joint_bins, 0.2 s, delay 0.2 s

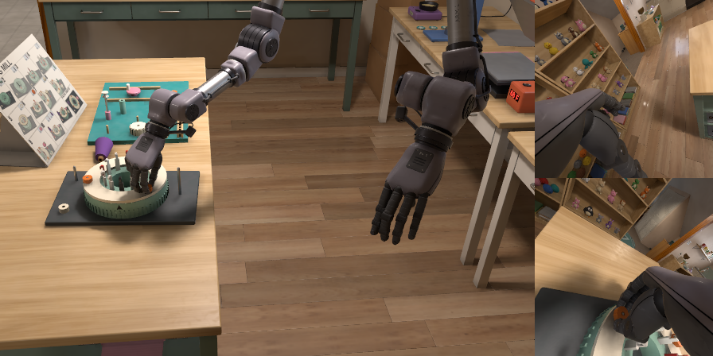R joints 22 0 56 6 -40 -18, 599 -261 89, 4 -9 -99, 97 23 2, 16, tips 13 28 124, 21 59 125, 5 61 125, -12 41 57, -27 39 53. L joints 24 25 91 24 -78 0, 592 425 327, 0 0 -100, -100 0 0, 96, tips 15 12 123, 26 -105 124, 5 -106 125, -16 -106 122, -40 -102 103. Torso joints 787. Base. Camera 1398 749 947, -66 -51 -55, -62 78 3

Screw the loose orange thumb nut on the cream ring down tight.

129 123 119 89 131 179 4 128 128 128 128 128 128 128 128 128 128 128 128 128 128 128 128 128 128 128 128 128 255 128 128 128 128 128 128 128 128 128 128 128 128 128 128 128 128 128 128 128
